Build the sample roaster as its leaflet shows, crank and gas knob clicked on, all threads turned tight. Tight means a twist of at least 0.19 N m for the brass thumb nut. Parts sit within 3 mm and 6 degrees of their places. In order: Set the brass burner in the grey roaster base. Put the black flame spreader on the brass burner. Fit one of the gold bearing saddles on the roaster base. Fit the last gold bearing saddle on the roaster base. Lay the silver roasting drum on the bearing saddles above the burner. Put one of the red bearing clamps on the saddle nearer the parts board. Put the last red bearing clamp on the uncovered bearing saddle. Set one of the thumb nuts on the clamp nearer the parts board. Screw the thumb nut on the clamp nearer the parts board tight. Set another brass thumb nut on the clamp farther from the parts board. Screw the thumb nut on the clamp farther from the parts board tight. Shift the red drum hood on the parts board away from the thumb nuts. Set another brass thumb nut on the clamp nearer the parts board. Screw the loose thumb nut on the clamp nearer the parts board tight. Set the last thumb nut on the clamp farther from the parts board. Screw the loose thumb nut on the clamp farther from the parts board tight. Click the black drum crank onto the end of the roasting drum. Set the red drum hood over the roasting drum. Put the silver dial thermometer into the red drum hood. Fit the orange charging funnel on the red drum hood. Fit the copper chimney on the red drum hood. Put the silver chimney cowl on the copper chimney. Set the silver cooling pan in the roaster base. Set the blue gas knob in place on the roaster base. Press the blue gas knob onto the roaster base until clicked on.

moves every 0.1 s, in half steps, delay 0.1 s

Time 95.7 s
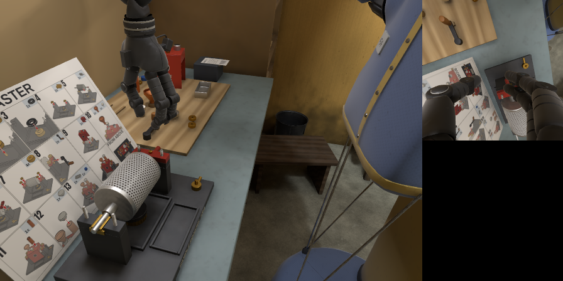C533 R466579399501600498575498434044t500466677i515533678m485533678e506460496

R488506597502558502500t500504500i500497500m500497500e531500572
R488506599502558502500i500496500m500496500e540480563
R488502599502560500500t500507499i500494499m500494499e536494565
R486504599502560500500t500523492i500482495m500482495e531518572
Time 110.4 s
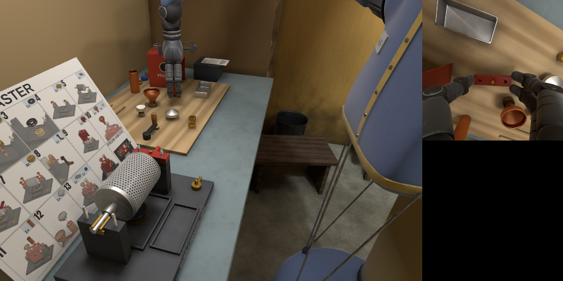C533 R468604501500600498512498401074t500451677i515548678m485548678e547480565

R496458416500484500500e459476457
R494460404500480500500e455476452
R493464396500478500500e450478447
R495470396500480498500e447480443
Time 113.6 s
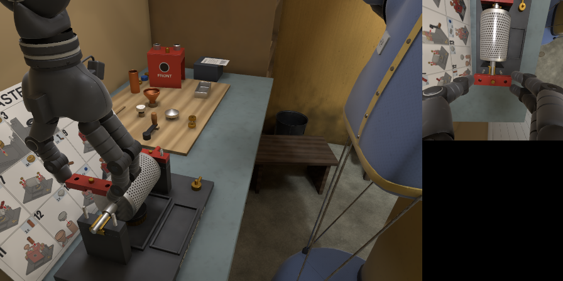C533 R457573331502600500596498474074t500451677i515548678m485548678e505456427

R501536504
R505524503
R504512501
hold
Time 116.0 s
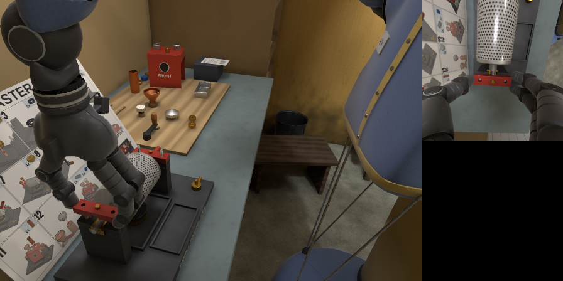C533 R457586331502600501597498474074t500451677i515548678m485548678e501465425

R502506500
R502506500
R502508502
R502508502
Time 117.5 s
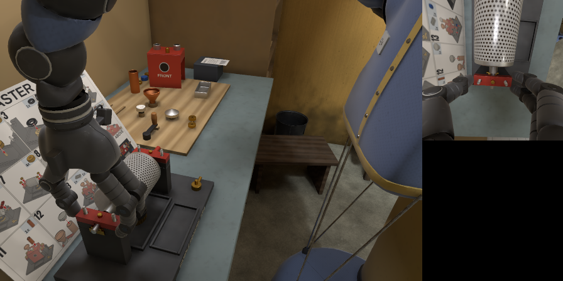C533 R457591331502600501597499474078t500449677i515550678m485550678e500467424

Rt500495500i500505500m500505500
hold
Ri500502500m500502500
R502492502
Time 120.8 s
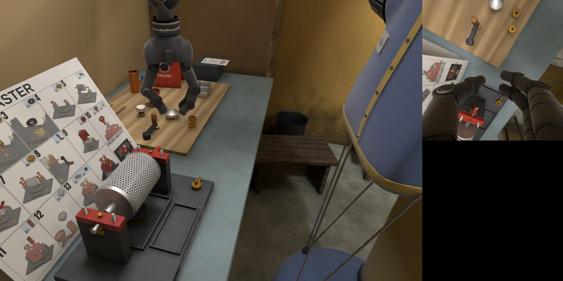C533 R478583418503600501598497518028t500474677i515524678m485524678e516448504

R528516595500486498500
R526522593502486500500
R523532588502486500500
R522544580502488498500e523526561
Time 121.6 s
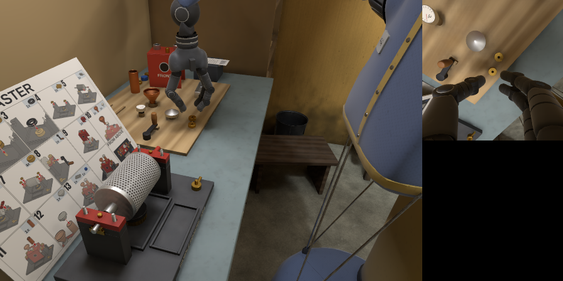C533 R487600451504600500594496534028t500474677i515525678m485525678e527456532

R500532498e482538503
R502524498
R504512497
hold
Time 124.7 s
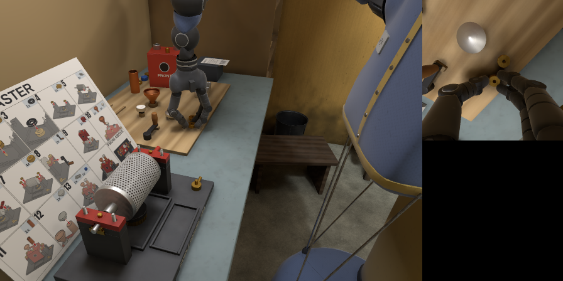C533 R486614450503600501594497534014t500482677i515518678m485519678e520470533

Rt500507497i500495498
hold
hold
Rm500494498
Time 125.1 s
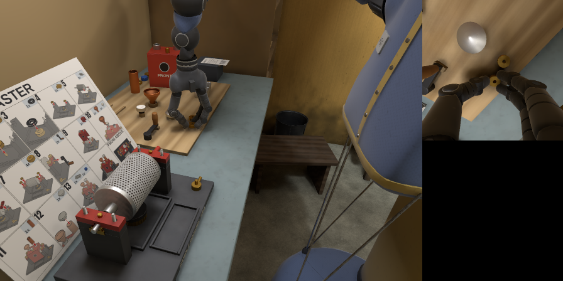C533 R486614450503600501594497534012t500483676i515517677m485518678e520470533

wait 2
R502496498
R502492498
R501482496500498500500
R501474494500494500500
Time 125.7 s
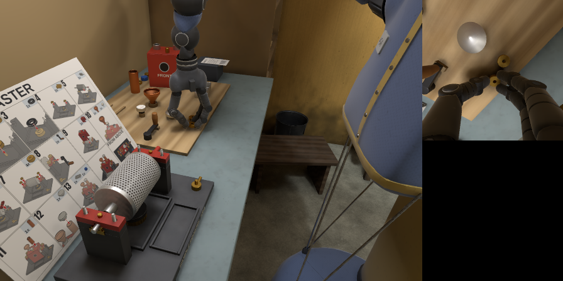C533 R486613450503600501594497534012t500483676i515517677m485518678e521470533

R499470482500484500500e502476486
R498468470500472500500
R496468458502462500500
R495468450500454500500
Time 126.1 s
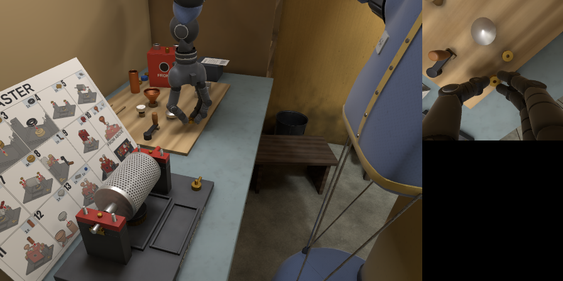C533 R486607446503600501587497549012t500483676i515517677m485518678e521465530

R493466440500446500500
R495466436500438500500e483466440
R494466432500436500500e484462436
R492466430500436500500
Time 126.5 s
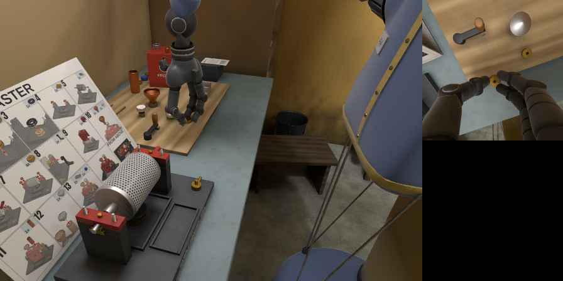C533 R484601433502600503559496581012t500483676i515517677m485518678e517458518

R492468432500434498500
R492468432498434498500
R494468434498436500500e493470442
R494468432498436500500e495470438
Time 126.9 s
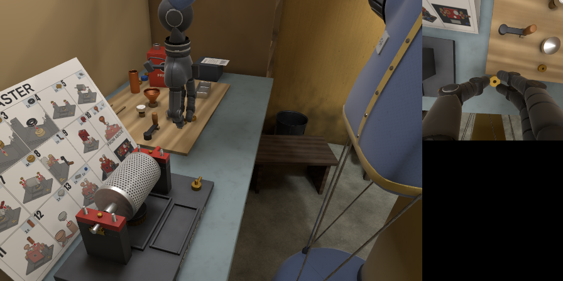C533 R482594419501600503514497599012t500483676i515517677m485518678e514451504

R494468430500436500500e497472440
R492470432500436500500e497474442
R492470434498434500500e500474443
R492470434498434500500e502474443
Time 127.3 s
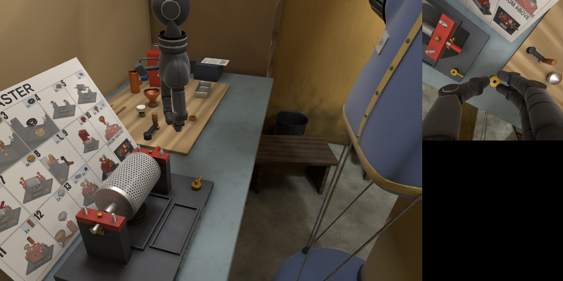C533 R480588404499600503466496594012t500483676i515517677m485518678e514444490

R494470434500436500500e504478443
R494470432500436498500e505478441
R492472432500434498500
R492474432498436500500
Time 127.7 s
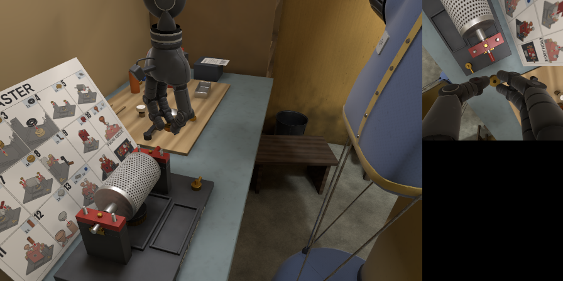C533 R479582390498600503425497566012t500483676i515517677m485518678e515437477

R495478440498444500500
R495484450500452500500
R496492458500460500500
R497500468498470500500
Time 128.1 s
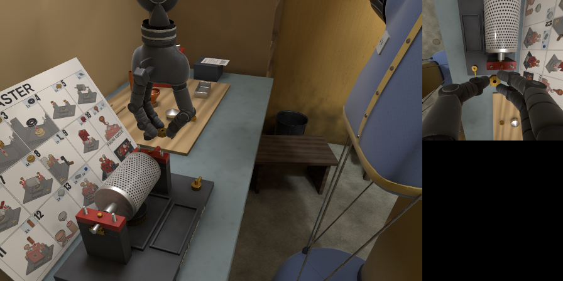C533 R477578378497600502405497531012t500483676i515517677m485518678e517433465

R499510482498482500500
R502518490500492500500
R503512495
R502502498
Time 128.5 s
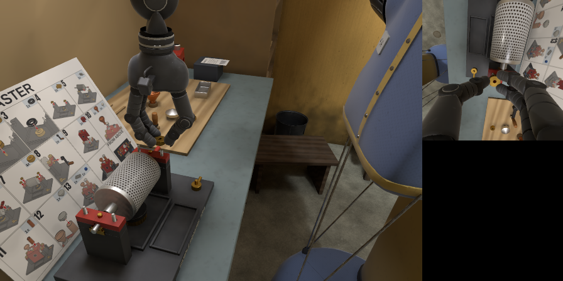C533 R477581375497600501402497519012t500483676i515517677m485518678e516434460

hold
hold
R502500498
R503502495500500502500
R503506493
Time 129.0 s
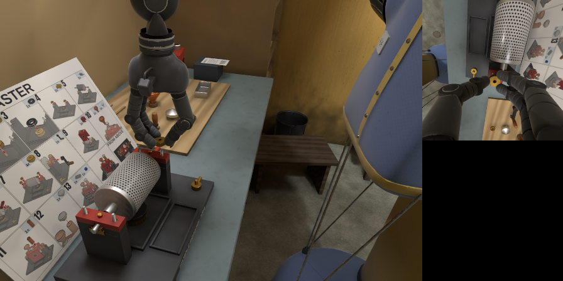C533 R477581375497600501402497520012t500483676i515517677m485518678e515435460

R505506493
R505506495500500502500
R503506495
R502506498
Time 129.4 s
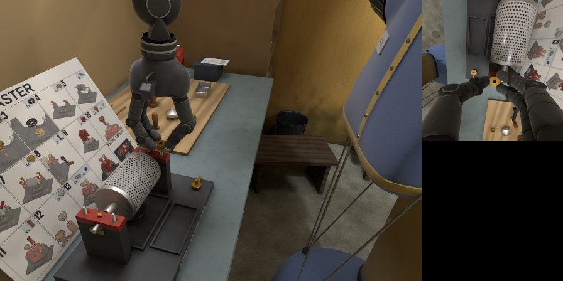C533 R477583374496600501402496520012t500483676i515517677m485518678e515435460

R502506498
R502508498e495504497
R502498498e498504500
hold
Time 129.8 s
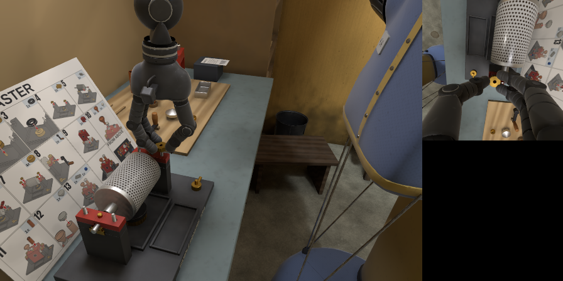C533 R477584374496600501402496519012t500483676i515517677m485518677e514436459

hold
hold
hold
hold
R502494498
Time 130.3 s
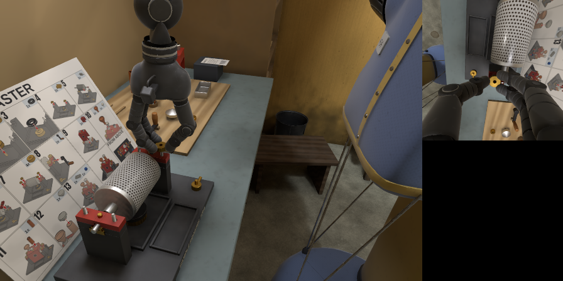C533 R477584374496600501402496520012t500483676i515517677m485518677e514436459

R502490498t500506499m500493498
R502488498
R502488498
R502490498
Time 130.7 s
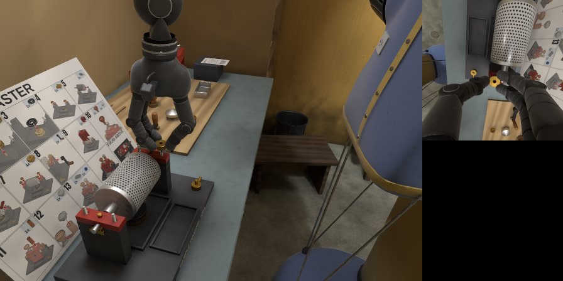C533 R477582374496600501402495520012t500483677i515517677m485518678e515435459

hold
hold
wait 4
R504500499
hold
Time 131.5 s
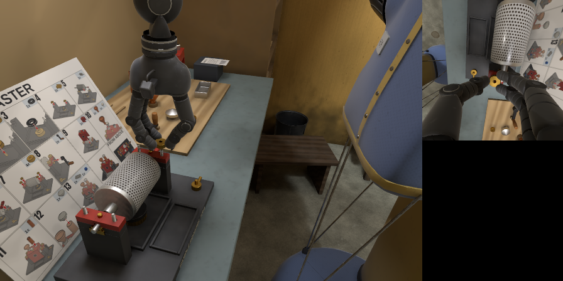C533 R477582374496600501402496520012t500483677i515517677m485518678e515435460

R502498498
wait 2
R502500498500498500500
R502502498
R500504498498500498500
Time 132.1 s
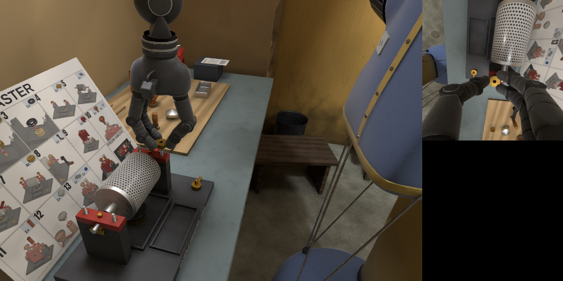C533 R477582374496600501402496519012t500483677i515517677m485518678e515435460

hold
R502504498
R502506498
R502508498
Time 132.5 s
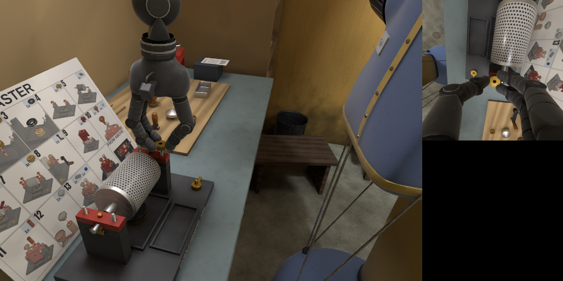C533 R477583374497600500402497519012t500483677i515517677m485518678e514436461

R502506498
R502498498
R502496500
hold
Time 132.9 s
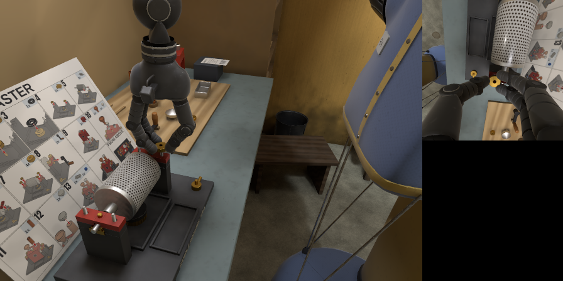C533 R477584374496600500402497519012t500483677i515517677m485517677e514436460

hold
R502498498
hold
hold
R502500498
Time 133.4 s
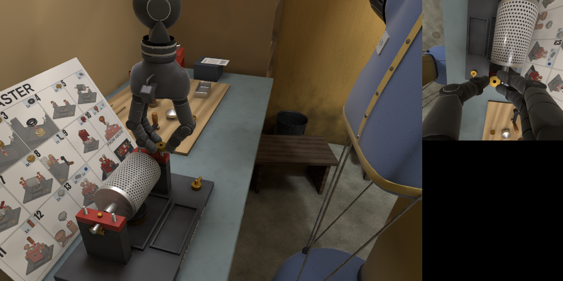C533 R477584374496600500402497519012t500483677i515517677m485517678e514436461

hold
R502502498
hold
R502500498
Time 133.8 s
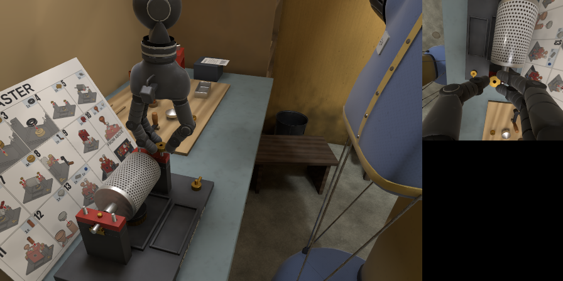C533 R477584374496600500402497519012t500483677i515517677m485517677e514437461

R502498498
R502496498
R500496498
R500496500t500507497i500496499m500494498
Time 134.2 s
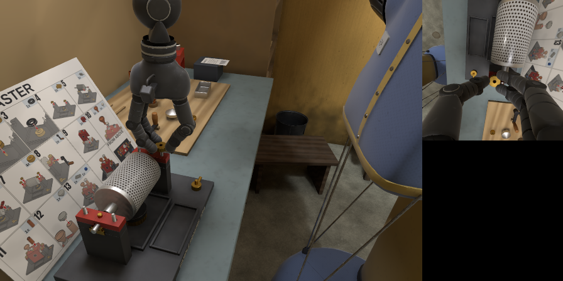C533 R477584374496600500402497519012t500483677i515517677m485517678e514436460

R502496502
R504496499
R504498497
R502500498
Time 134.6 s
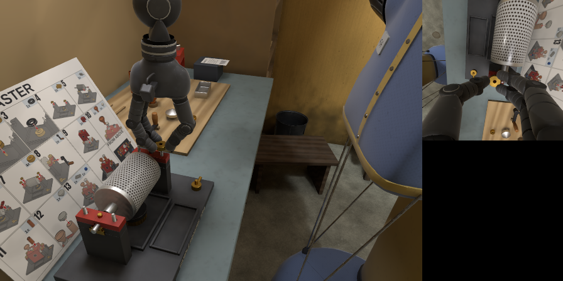C533 R477583374496600500402497519012t500483677i515518677m485518678e514436461

R502502498
R502502498
R502502498
hold
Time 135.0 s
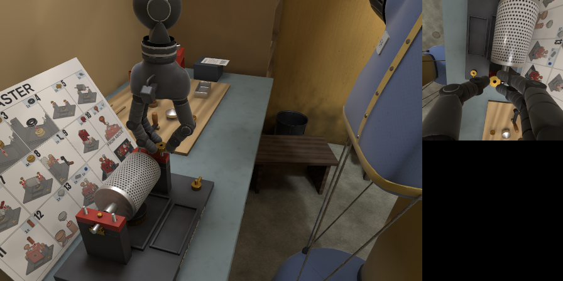C533 R477584374496600500402497519012t500483677i515518677m485518678e514437461

R502500498
R502500498
R502502498
hold
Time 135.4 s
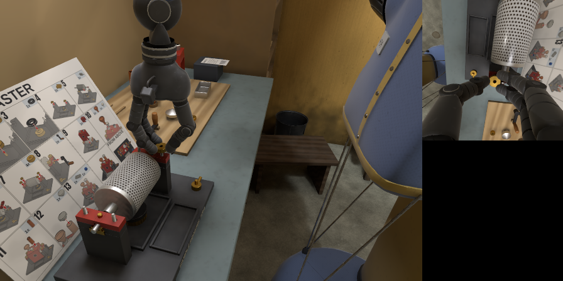C533 R477585374496600500402497519012t500483677i515518677m485518678e514437461

R502500498
R502500498
R502502498t500506497i500497499m500495498
R502502498t500504498m500496498
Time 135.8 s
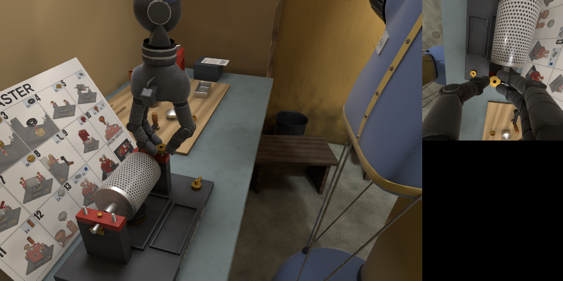C533 R477585374496600500402497519012t500483677i515518677m485518678e513437461

R502502498
Ri500498500
R502500498m500496499
R502500498
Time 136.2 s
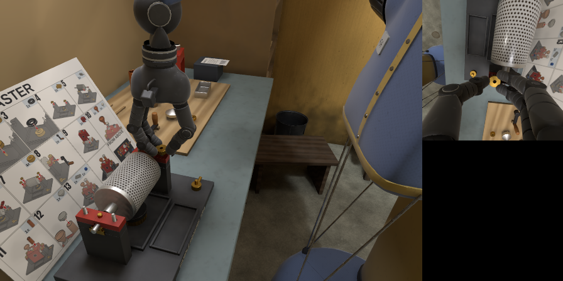C533 R477586374496600500402497519013t500483676i515518678m485518677e513438461

R502502498
R502502498
hold
R501500496t500505498i500497498m500494498
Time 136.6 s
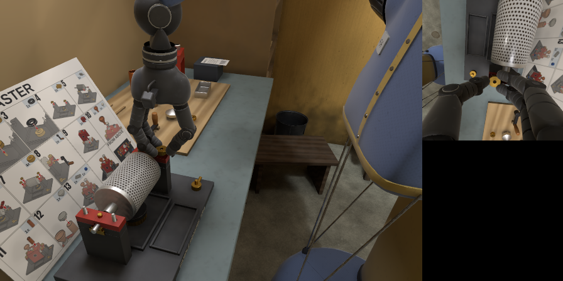C533 R477587374496600500402497519012t500483676i515517677m485518677e513438460

R502502498t500506498i500496498
R502502498t500507498m500493498
R502502498i500496499
R502504498
hold
R502502498
R502500498
hold
R502498498
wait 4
Rt500504498i500497499m500496498
Rt500501500i500499500m500499500
Rt500499500i500501500m500501500
Rt500498500i500503500m500502500
Rt500497500m500503500
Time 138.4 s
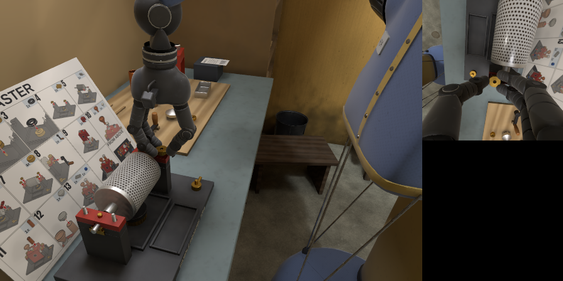C533 R477587374496600500402497519015t500482677i515519678m485520678e513438461

Rt500498500i500502500m500502500
R502496498
R497492496499500496500t500498500i500499500m500499500
R495490497499498494500i500499500m500499500
Ri500500501
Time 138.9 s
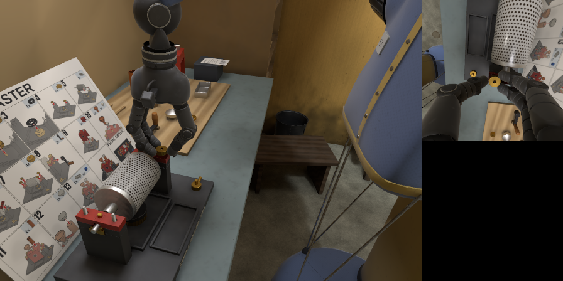C533 R477586374498600499402498519019t500479677i515520678m485521678e513438461

R502496498500500498500i500501500
hold
hold
Rt500505500i500495500m500496500
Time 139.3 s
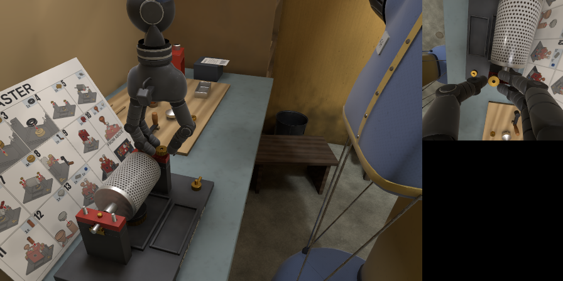C533 R477585374500600499402500518020t500478677i515521678m485520678e512439461

Ri500496500
Rt500505500i500496500m500496500
Rt500500499i500495500m500501500
Rt500500499m500501500
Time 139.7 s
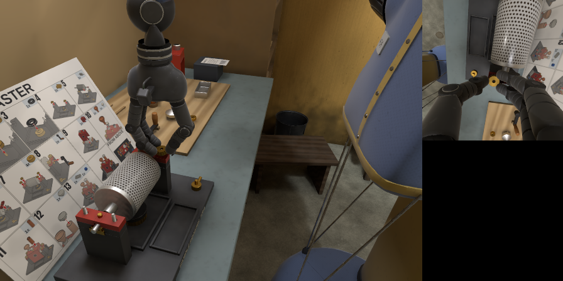C533 R477585374500600499402500518013t500481677i515516678m485518678e512439461

Ri500495500
Rt500509497i500495498m500493498
Rt500518493i500489495m500486495
Rt500524489i500484492m500482493
Rt500522490
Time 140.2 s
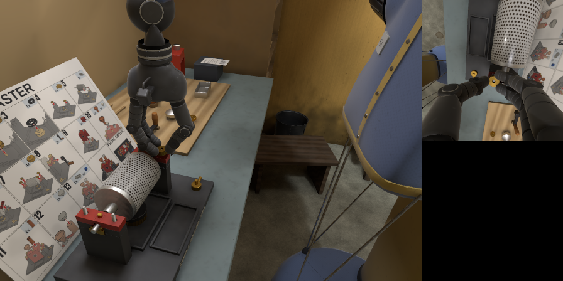C533 R477585374500600499402500518009t500483676i515512677m485517678e512439461

R500502498502512500500t500514494i500489495m500487495
R502504498502552500500i500489495m500487495
R501504496500586500500t500512495i500488495
R501504496500600500500t500512494m500486494
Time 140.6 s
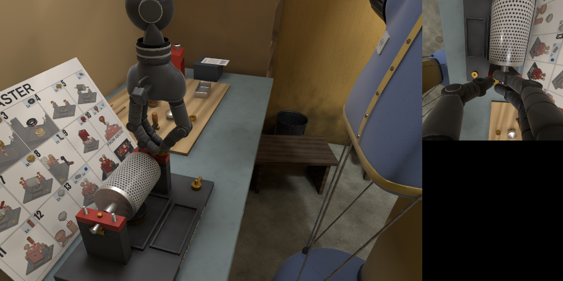C533 R476585374500600500406500534000t500491673i515510676m485515677e512440462

R501504496500600502500t500513493i500487494m500485494e476538518
R501504496500600502500t500514493
R503504495500600500500
R503504495500600500500t500515492i500485493m500483493
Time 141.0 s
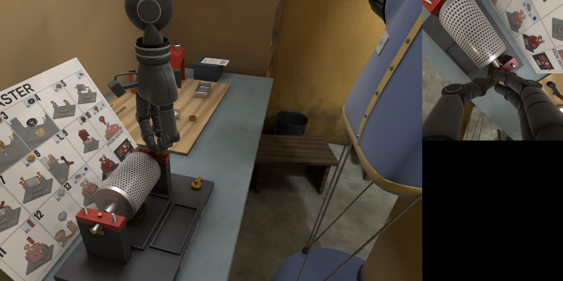C533 R476585374500600499462500593000t500491673i515510677m485515677e506449469

R503504495500598500500e480538513
R503504493500598500500t500516491m500482492
R503504493500600500500t500517491i500484492
R503504493500600500500
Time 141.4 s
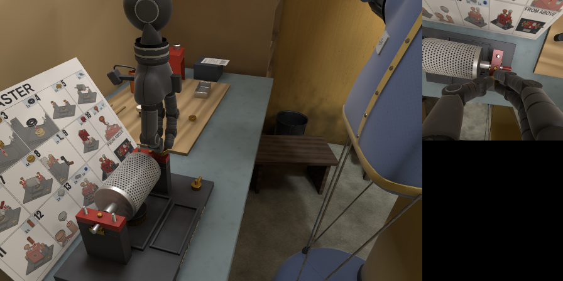C533 R475585374499600500534501594000t500492673i515510677m485515677e502457472

R503504493500600500500t500518490i500482491m500481491e484538513
R505504493500598500500
R505504491498598500500t500519489m500479491
R505504491498600500500e484540513
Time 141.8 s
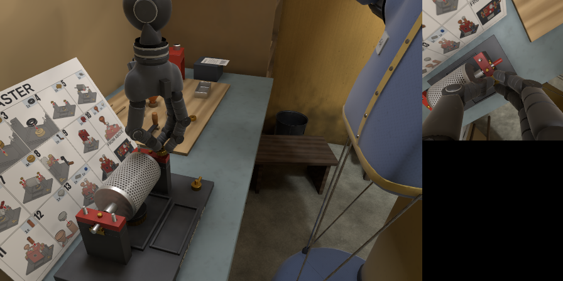C533 R475585375500600500584500554000t500492673i515510677m485515677e500462474

R503504492498600500500t500521488i500480490m500478490e485536510
R502504490500600500500e485538510
R502504490498600500500e485540510
R502504490498598502500e488538512
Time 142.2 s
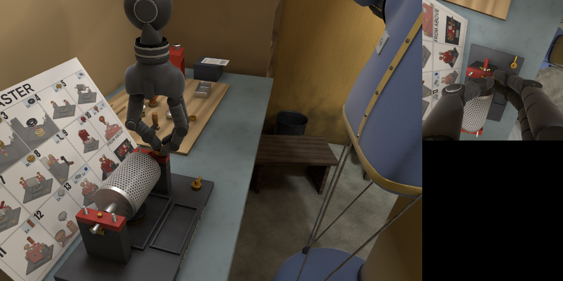C533 R476585376500600500597500474000t500492673i515510677m485515677e497470477

R502504490498598502500e487538510
R501504490498600500500e489536510
R501504490498600500500t500522487i500480490
R501504490498598500500e491530509
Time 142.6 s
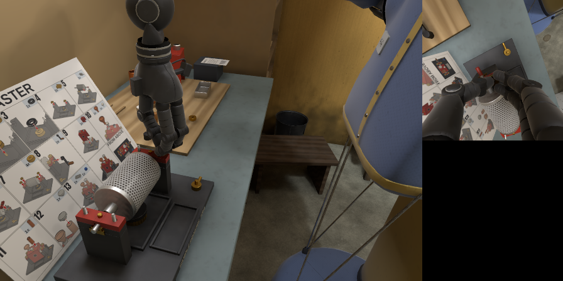C533 R476585376500600500555500416000t500491673i515510677m485514677e495476479

R499504490498594500500e502494498
R499504492498590502500e502492500
R499504492498588502500e497514507
R499504492498588502500e491530509
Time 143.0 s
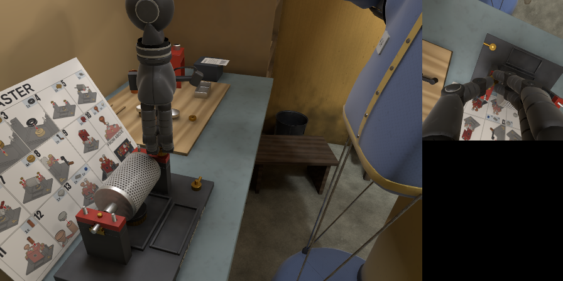C533 R477585375500600500489500401000t500490673i515509676m485513677e495475478

R499504494498588502500e499506504
R499504494498588502500e504488501
R501504494498588502500
R501504496498568500500
